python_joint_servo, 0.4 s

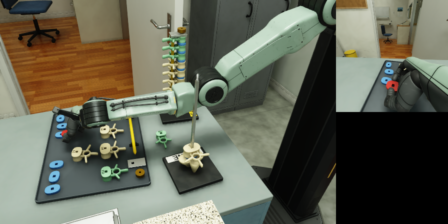R joints 3 51 40 -46 -71 121, 873 -188 41, 55 -14 -82, -24 -97 0, 12, tips 22 34 129, 23 78 131, 8 53 81, -13 50 73. Torso joints 542. Base. Camera 766 610 686, -26 -75 -60, -95 32 0
arm.servo_j([0.049, 0.888, 0.699, -0.799, -1.244, 2.103])
arm.gripper.move(0.012)
arm.move_thumb(0.022, 0.034, 0.129)
arm.move_index(0.023, 0.078, 0.131)
arm.move_middle(0.008, 0.053, 0.081)
arm.move_ring(-0.013, 0.050, 0.073)
torso.move(0.542)
base.move(0.000, 0.000, 0.000)

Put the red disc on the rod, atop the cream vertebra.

arm.servo_j([0.049, 0.893, 0.673, -0.804, -1.230, 2.119])
arm.gripper.move(0.010)
arm.move_thumb(0.022, 0.035, 0.127)
arm.move_index(0.023, 0.075, 0.130)
arm.move_ring(-0.013, 0.049, 0.072)
torso.move(0.571)
